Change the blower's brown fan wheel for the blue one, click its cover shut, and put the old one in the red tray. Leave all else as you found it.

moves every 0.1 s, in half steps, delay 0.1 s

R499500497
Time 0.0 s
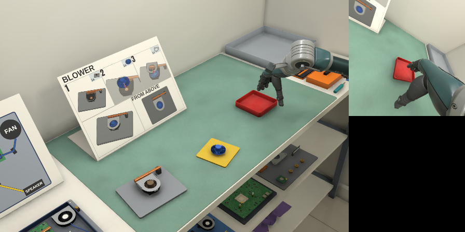C535 R576681530501600499457501590096t515488623i521606624m504606625r487607622l472604602e665660505

hold
Ri501500500r500489501l500498501
Ri502500500m501500500r500458494l502476507
R499498497m502500500r502436467l506446496
Rm502500500r503448447l507438468
Ri501500500r502475456l504461454
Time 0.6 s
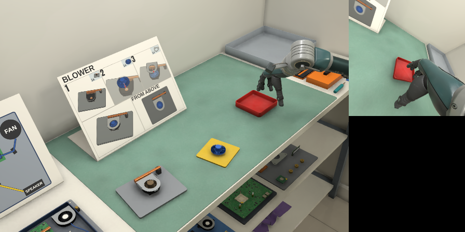C535 R576681530501600499457501590096t515488623i523605624m505606625r488551604l476564606e665659505

Rl502488462
hold
Rr500501495l501500494
R499496497r500500498l500500498
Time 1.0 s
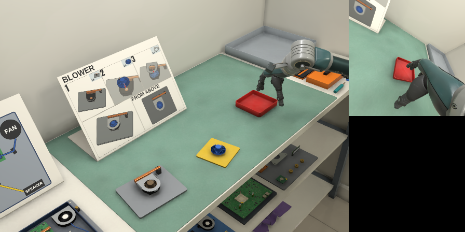C535 R576681531501600499457501590096t515488623i524605624m506606625r490539571l479539561e665659505

R499488497r500500498e498490499
R498476496r500500498e497478501
R498466496r500500498e499468502
R499458497r500501499e499460502
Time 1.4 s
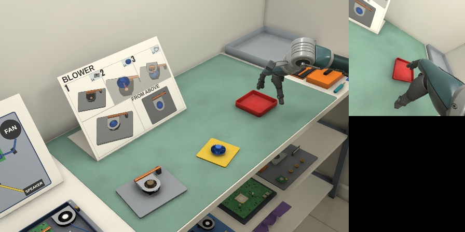C535 R576677530501600499457501590096t515488623i524605624m506606625r490540567l478539560e665655505

R501450498r500501499e500454500
R499442497e497448498
R498446496e497452498
R498454496e498458499
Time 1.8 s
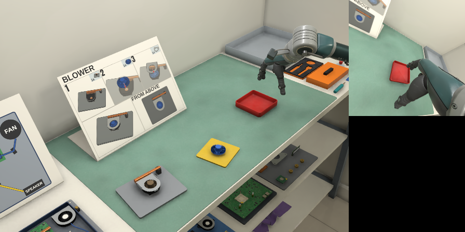C535 R576666530501600499457501590096t515488623i524605624m506606625r490540566l478539560e665645505

R499462497e500462500
R501462498e500464500
R499462497e499466502
R499458497e499462502
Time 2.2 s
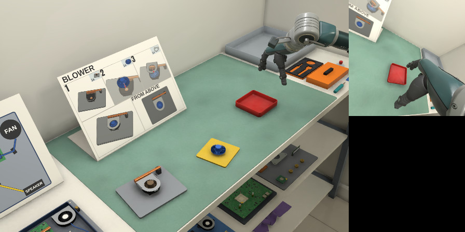C535 R576658531501600499457501590096t515488623i524605624m506606625r490540566l478539560e665636505

R498456496e499458502
R499454497e500456500
R499456497e498458499
R499462497e500464500
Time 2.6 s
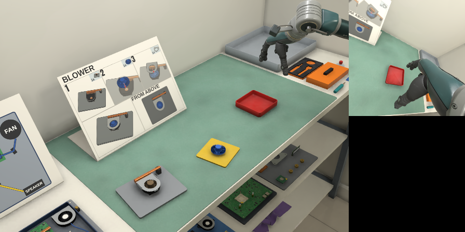C535 R576649531501600499457501590096t515488623i524605624m506606625r490540566l478539560e665627505

R499462497e499464502
R498458496e499460502
R499452497e498454499
R498458496e498460499
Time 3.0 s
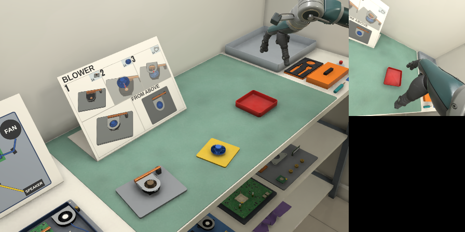C535 R576640531501600499457501590096t515488623i524605624m506606625r490540566l478539560e665618505

R499462497e499464502
R499460497e499462502
R499460497e502460501
R499468494e501466503
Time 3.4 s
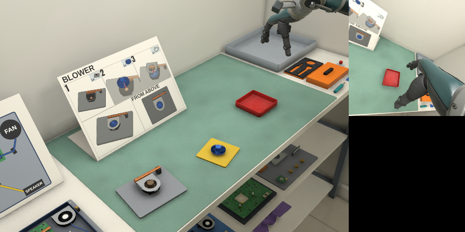C535 R576632531501600499457501590096t515488623i524605624m506606625r490540566l478539560e665610505

R499480494e499478502
R499492497
hold
hold
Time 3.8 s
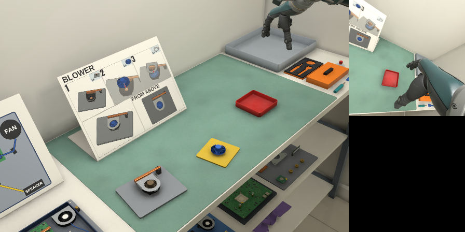C535 R576629530501600499457501590096t515488623i524605624m506606625r490540566l478539560e665607505

hold
hold
hold
B502499505
B505498514
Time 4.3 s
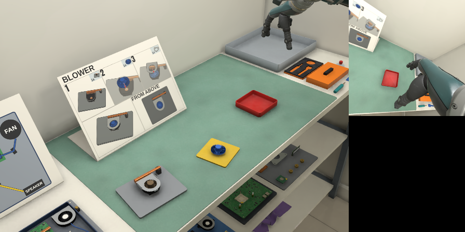C535 R575628530501600499457501590096t515488623i524605624m506606625r490540566l478539560e665607506

B509496525
B513495535
B517493544
B521493553
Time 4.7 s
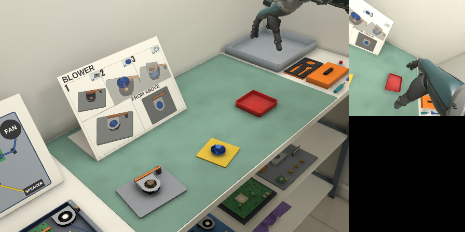C535 R562628529501600499448501586096t515488623i524605624m506606625r490540566l478539560e653607512

B524492561
B526491567
B527490572
B529490577
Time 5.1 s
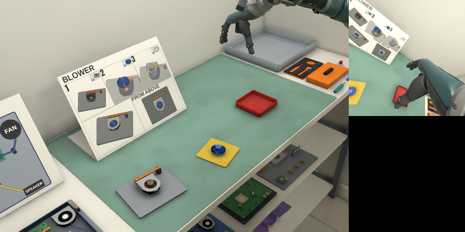C535 R536629521501600499433501574096t515488623i524605624m506606625r490540566l478539560e629607523

B531489581
B532489583
B532489583
B531490582
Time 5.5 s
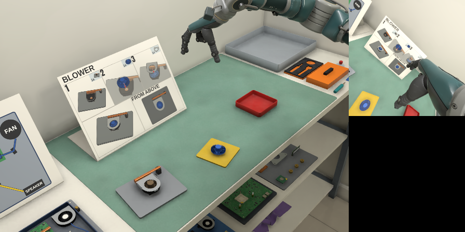C535 R506628505501600500417501556096t515488623i524605624m506606625r490540566l478539560e596607528

B531490580
B530490577
B528490573
B525491567
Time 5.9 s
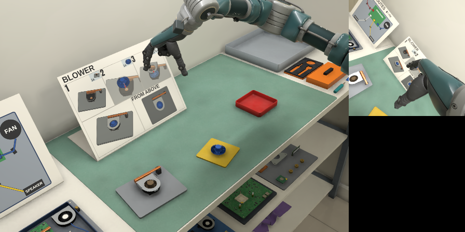C535 R482628483501600500407501536096t515488623i524605624m506606625r490540566l478539560e564607526

B522491560
B519492552
B516494543
B513495534
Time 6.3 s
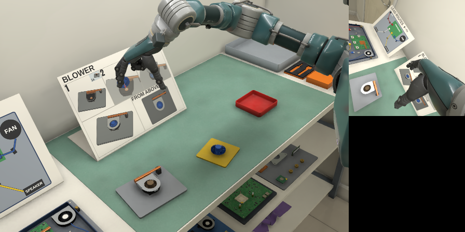C535 R469628465501600500402501521096t515488623i524605624m506606625r490540566l478539560e543607521

B509496524
B505498514
hold
hold
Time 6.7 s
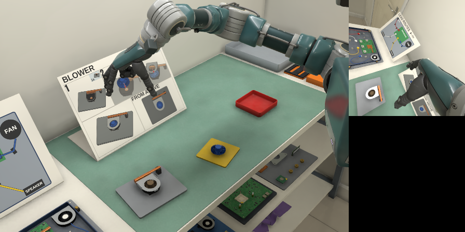C535 R466628459501600500401501516096t515488623i524605624m506606625r490540566l478539560e537607519

hold
hold
hold
hold
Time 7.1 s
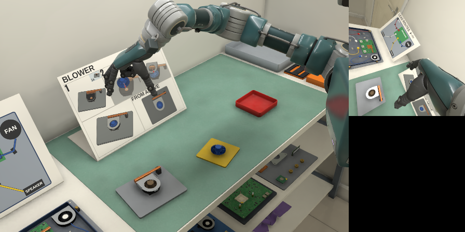C535 R466628460501600500401501516096t515488623i524605624m506606625r490540566l478539560e537607519

hold
R504518493500492500500t500502500i500496501m500498500
R505540492500484500500t500507501i500490501m500493500
R506564490500476500500t500511501i500487501m500488500
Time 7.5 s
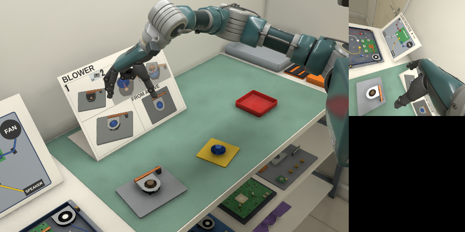C535 R466632459501600500401501510096t515490623i524601625m506604625r490540566l478539560e537610520

R508578488500468500500t500508501i500495500m500488500
R510588485500464500500t500505500i500496500m500495500
R508590484499464502500t500504500m500496500
R508592484499464502500t500512501i500494500m500495500r500500499l501500499
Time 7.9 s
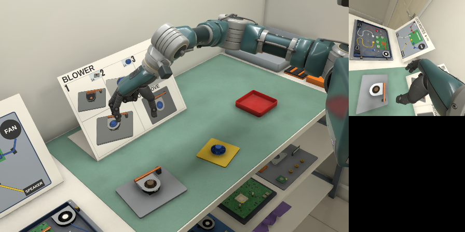C535 R467650456501600500401501486078t515500624i524592626m506594625r490540566l478539560e538621526

R510592485500464500500t500503500i500499500m500498500r500499500l501500500
R510592485500464500500r500500501
R508590484499464502500r500500501
R507590485499464502500t500498500
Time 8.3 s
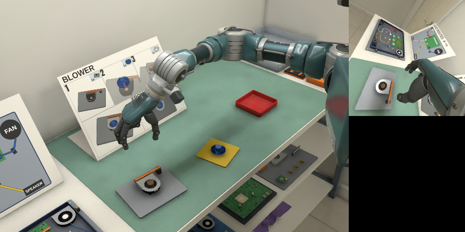C535 R469670453500600500408500460073t515503624i524591626m506591625r490540566l479539560e540632529

R509584487500466500500
R508568488500472500500
R505550492499480502500
R504532493499488502500
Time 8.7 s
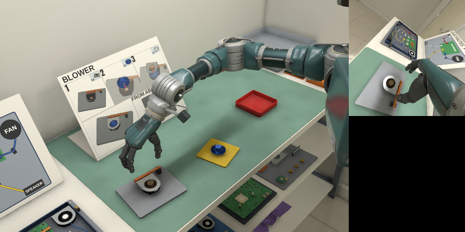C535 R470685451500600500419500442074t515502625i524591626m506591625r490540566l479539560e542640530

R503520495500492500500
R502508497
hold
hold
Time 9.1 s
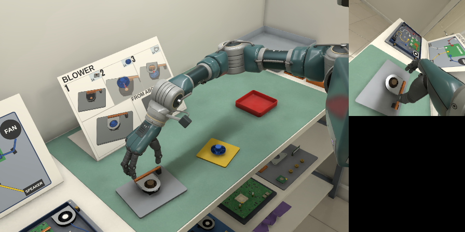C535 R470687451500600500421500439074t515502625i524591626m506591625r490540566l479539560e542642530

hold
hold
R502500497
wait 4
R502498497
R503498495
hold
hold
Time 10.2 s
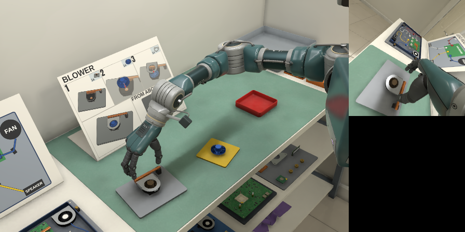C535 R470687451500600500421500439074t515502625i524591626m506591625r490540566l479539560e542642530

R503498499
R503502499
R503514499502500501500
R504530498
R505544496
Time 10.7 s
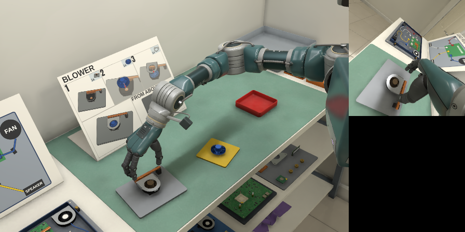C535 R471690451500600500421500439074t515502625i524591626m506591625r490540566l479539560e542643530

R504550498500498500500
R504544498
R502530497t500502500i500498500m500497500
R502520497t500508500i500493500m500492500
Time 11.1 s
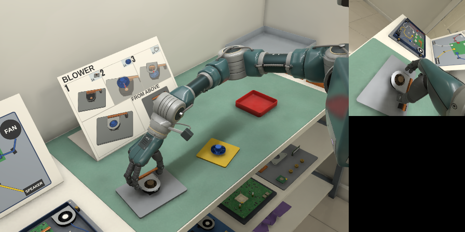C535 R471699451500600500421500438073t515502625i524591626m506591625r490540566l479539560e543647529

R501512498t500511500i500489500m500488500
R501506498t500511500i500489500m500488500
Rt500510500i500489500m500490500
Rt500504500i500499500m500498500r500500499
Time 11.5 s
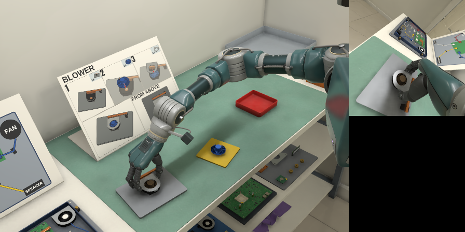C535 R471701450500600500421500438055t515510625i524581626m506581626r490540566l479539560e543648529

Rt501515498i499495499m500494498r500500497l500500498
Rt502527495i499490498m500489496l500500497
Rt502528494i499487498m500486496r500500497
Rt502529494i499483498m500483496r500500497l501501497
R501496498r500500497
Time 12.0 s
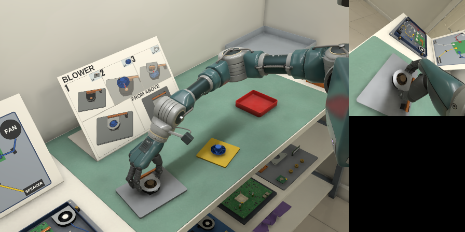C535 R471701451500600500421500438054t515513624i524582625m506582625r490540563l479539557e543648529

R501492498r500500497l501501498
R503490499r500500497l500500498
R503486499
R504486498i499485498r500501497l500500498
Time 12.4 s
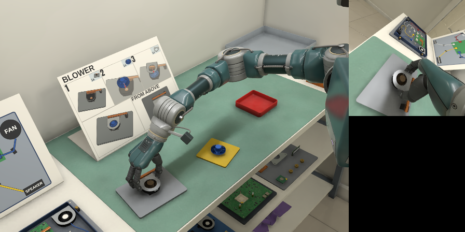C535 R471700451500600500421500438053t515513624i524581625m507581625r490540560l479540554e543647529

R502486497
R501476498
R501468498r500501499l500501499
R502470497
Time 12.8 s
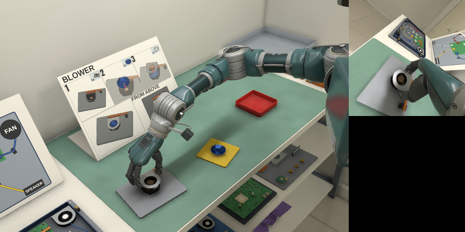C535 R471696451500600500421500438054t515513624i524581625m507581625r490541557l479540552e543645530

R502478497
Rr499501499l500501499
R501496498
hold
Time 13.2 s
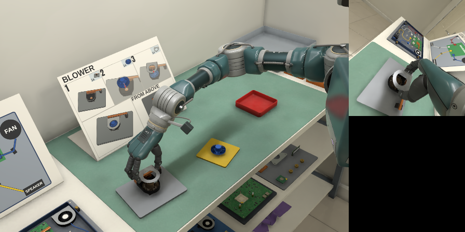C535 R471692451500600500421500438054t515513624i524581625m507581625r490542556l478542551e542644530

hold
R522500502t502528495m499485497r500501499
R545500507t502525495i499487498m499486497
R570500516t502523496i499488499m499487498
R586500522t502522497i499489499m500488498
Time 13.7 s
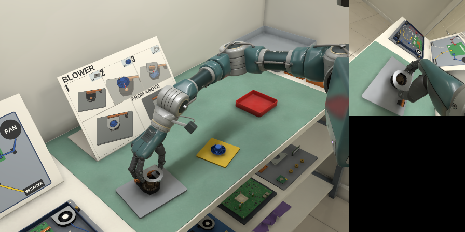C535 R477692452500600500421500438054t515512624i524581625m506581625r490543556l478542551e546644535

R599502523t501521497
R604502524498500499500t501520497i499490499m500489498
R605506525498500499500
R596512524t501520497
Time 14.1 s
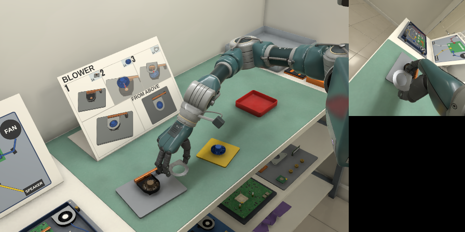C535 R497693458499600500421499439054t516512624i524581625m506581625r490543556l478542551e559645547

R571530515
R541546507t501519498
R516552501i499491499m499490498
R506544499t500514499i499493500m500492499
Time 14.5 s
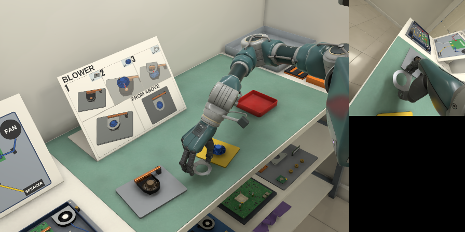C535 R510698461499600499421499439054t516512624i524581625m506581625r490543556l478542551e565647551

R501530498t500505500i500498500m500498500
R501518498t500500499i500501500m500501500
R501508498t500499500i500502500m500502500
Rt500499500i500502500m500502500
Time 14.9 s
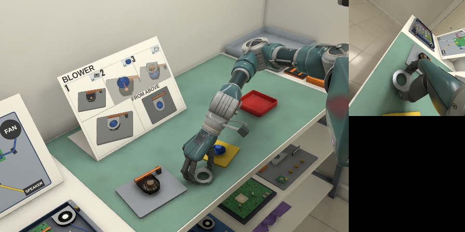C535 R510706461500600499421500438057t515510624i524582625m506582626r490543556l478542551e566651551

Rt500498500i500502500m500503500
Rt500494500i500505500m500506500r500499501l500499501
Rt500490500i500508500m500510500r500499502
R502488497t500489500m500511500r500499505l501498505
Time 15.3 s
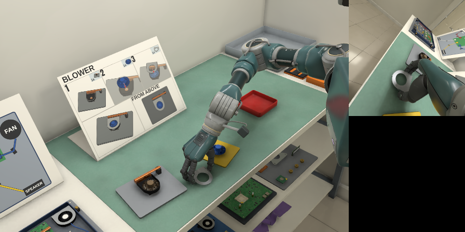C535 R510706461500600499421500438063t515508624i524586626m506586625r490542556l478541551e566651551

R502470497t500491500r500499504l501499503
R496446495t500499500i500501500m500502500r500499507l501499506
R485428493r500499506l501499505
R460438481t500508500i500494500m500493500
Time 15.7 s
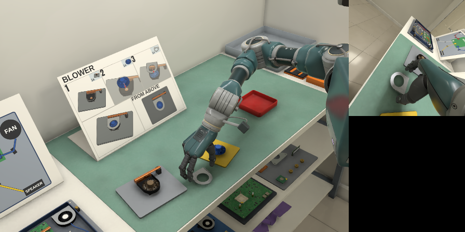C535 R509698461500600499421499439079t515499624i524592626m506595626r490541563l479540557e564646551

R427466470t500512500i500489500m500489500l500500502
R407488464t500512500i500489500m500488500
R402496464t500511500i500489500m500488500
R408496465t500511500i500488500m500488500
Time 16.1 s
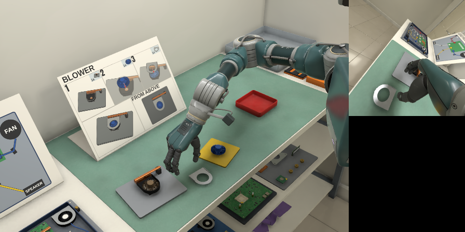C535 R494691455501600500421500438056t515511624i524581626m506583626r490540566l479539560e552645541

R416496468502502501500t500510500i500488500m500487500
R432496473t500509500i500494500m500494500
R451498480t500502500i500496500m500494500
R468498487t500503500
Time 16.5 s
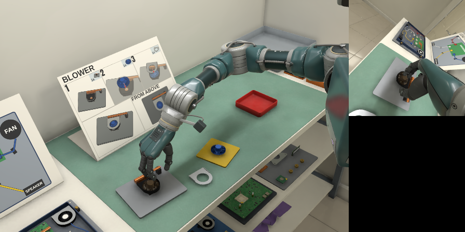C535 R477691449501600500421501439032t515522624i524569626m506571626r490540566l479539560e543644531

R482498491t499500500m500498500
R492498495t500507499i499496499m500497499r500500499l500500499
Rt500503500i500500499m500500499r500500501l501500500
R501500498t500502500i500501500
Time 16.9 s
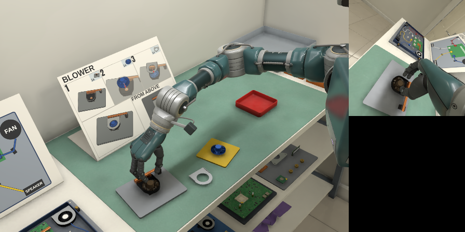C535 R473691448500600500421500439026t515526624i523566625m506567625r490540565l478539559e542644529

Rm500501500r500500501
hold
hold
hold
R503514499
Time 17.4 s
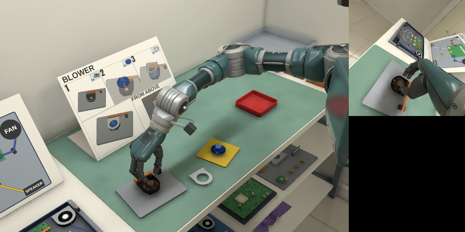C535 R473691448500600500421500439027t515526624i524568625m506568625r490540566l479539560e542644529

R503530499500498500500
R503536499
R501530498t500503500i500497500m500498500
R502524497t500505500i500495500m500496500
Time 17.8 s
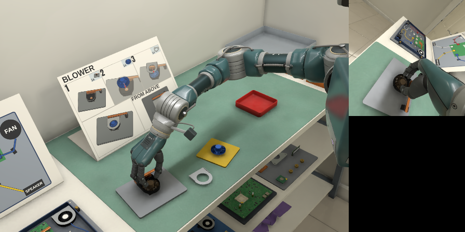C535 R473697448500600500421500438027t515526624i524568626m506568625r490540566l479539560e542646529

R502516497t500505500i500495500m500496500
Rt500505500i500494500m500496500
R503506499t500505500i500494500m500496500
Rt500505500i500494500m500496500
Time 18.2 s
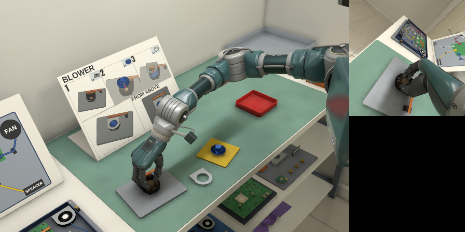C535 R473699448500600500421500438016t515531625i524561626m506562625r490540566l479539560e543648529

Rt500500499i500498499m500495500
Rt500505499i499497499m500499500r500500499
Rt501512496i499494498m500497498r500500497l500500498
Rt501519494i498491497m500495497
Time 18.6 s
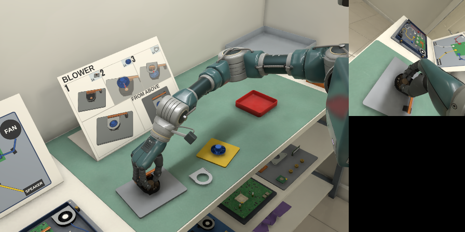C535 R473699448500600500421500438014t515532625i524560626m506561625r490540566l479539559e543648529

R503498499t502519494m500493497r500500497l500500497
R501488498i498490497r500500497
R501474498t502517495r500500497l501500497
R504464500m499492497r500500497
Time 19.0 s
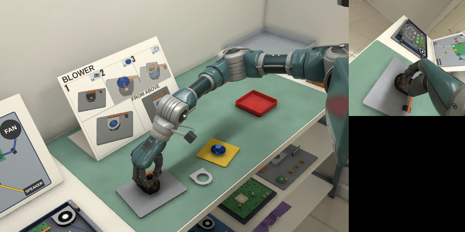C535 R473697448500600500421500438012t515534624i524560626m507561625r490540562l479539556e542647529

R521466516t501511497i499493498m499495498r500500497l501501498
R540472535l500500498
R557484555r500501497l500500498
R569496570t501512496i498493497m500494497l500500498
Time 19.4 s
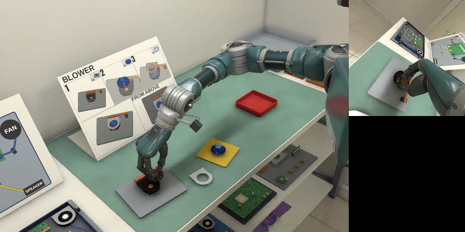C535 R480691455500600500421500438012t515533624i524559626m506561625r490540559l479540553e548644537

R577506576t502514495i498492497
R573510571t502516495i498491497m500493497r500501499l500501499
R555528552t502517494
R533546530r499501499l500501499
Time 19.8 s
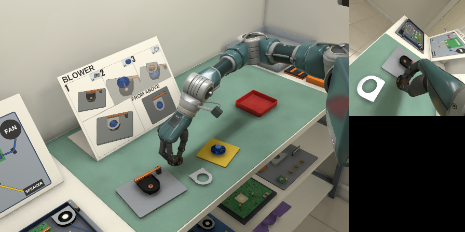C535 R494694470500600500421500438012t515533624i524559626m506561625r490541557l479540552e563644551

R514552511t502514495i499492497m500494497r499501499l500501499
R504546500t501509497i499495498m500496498r500501499
R501532498t500503499i499498499m500499499r501500500
R504520498t500499500i500501500m500501500l500499501
